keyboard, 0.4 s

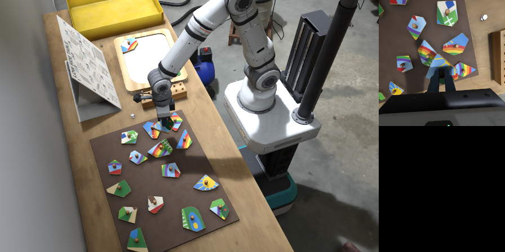R -108 1082 828, 1 100 -1, -14 1 99, 11. Base. Camera 2078, -1 80 60, 100 1 0

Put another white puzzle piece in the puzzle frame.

> a25 f1 w93 q9 x11
